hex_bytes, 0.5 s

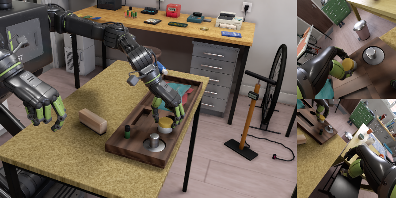R -229 399 575, 0 100 0, 98 0 -19, 35, tips 15 22 124, 24 72 125, 7 72 125, -10 40 66, -21 39 60. L 84 512 777, 0 100 1, -94 0 34, 40, tips 16 -20 124, 23 -75 125, 6 -75 125, -10 -43 56, -22 -42 51. Base. Camera 574, 3 48 87, 100 -5 0

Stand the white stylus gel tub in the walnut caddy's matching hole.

8008008008008008009FF80080080080080080080080080080080080080080080080B7FB80B80080080061D7ED93881D80572480F7FF7318108027FE834806821823800800800
